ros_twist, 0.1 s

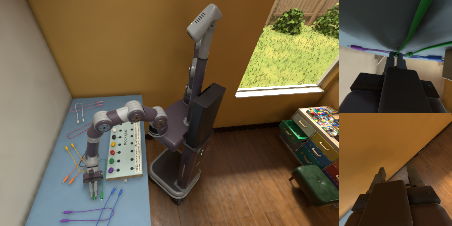R 234 -515 260, 26 -48 -84, -95 -28 -13, 60. L 105 668 25, -64 51 -58, -62 -78 0, 11. Base. Camera -407 685 1043, 43 -56 -70, -76 -65 5

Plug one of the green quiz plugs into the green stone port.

right_twist: {linear: {x: 0.000, y: 0.000, z: 0.000}, angular: {x: 0.00, y: 0.00, z: 0.00}}
right_gripper: {position: 0.060}
left_twist: {linear: {x: 0.104, y: -0.128, z: 0.139}, angular: {x: -0.33, y: -0.74, z: 0.24}}
left_gripper: {position: 0.000}
cmd_vel: {linear: {x: 0.000, y: 0.000}, angular: {z: 0.00}}
